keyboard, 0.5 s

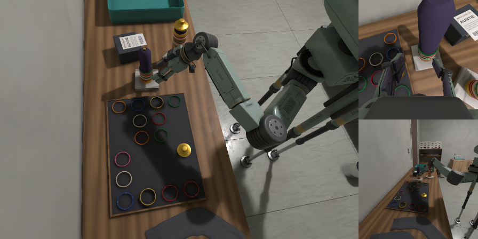R -20 716 546, -66 75 4, 13 6 99, 68. Base. Camera 841, 9 91 41, 100 -9 0

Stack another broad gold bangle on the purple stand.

> d5 f14 s119 k1 q13
